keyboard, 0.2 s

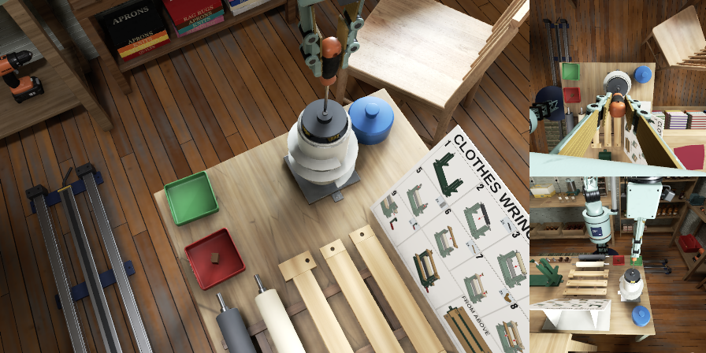R 52 599 477, 0 100 0, 95 0 30, 31. Camera 1034, -8 91 41, 100 8 0

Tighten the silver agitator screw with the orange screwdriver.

> q18 x31
